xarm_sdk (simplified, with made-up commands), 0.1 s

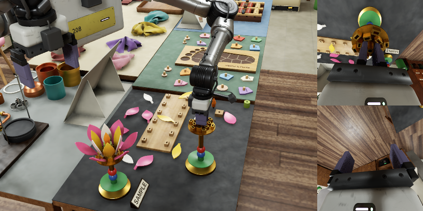R 469 -390 650, 0 0 -100, 0 100 0, 94. L 462 140 223, 0 0 -100, 41 -91 1, 16. Base. Camera 1073 -701 975, -58 60 -55, 74 68 -5
right.set_servo_cartesian([469.4, -390.0, 649.8, -180.0, 0.0, 180.0])
right.set_gripper_position(850)
left.set_servo_cartesian([462.5, 140.2, 222.5, 179.7, -0.2, 24.0])
left.set_gripper_position(149)
base.move(0.0, 0.0, 0.0)

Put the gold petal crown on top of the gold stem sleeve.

right.set_servo_cartesian([469.5, -389.8, 649.7, -180.0, 0.0, 180.0])
left.set_servo_cartesian([462.5, 140.2, 203.5, 179.6, -0.2, 24.0])
left.set_gripper_position(112)
base.move(-0.1, -0.2, 0.0)
